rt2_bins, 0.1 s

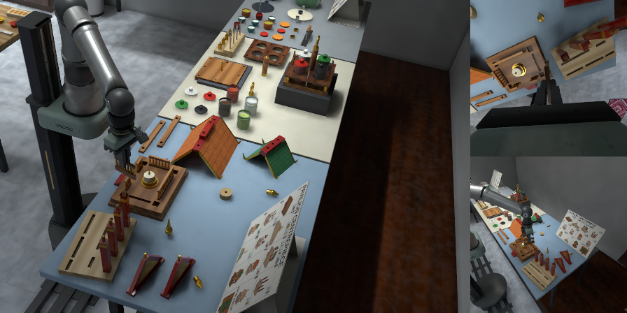R 416 -369 1112, 0 0 -100, -26 -96 0, 7. Base. Camera 990 -1351 2149, -17 73 -66, 95 31 10

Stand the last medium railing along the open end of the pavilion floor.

0 130 135 110 126 127 137 255 128 128 128
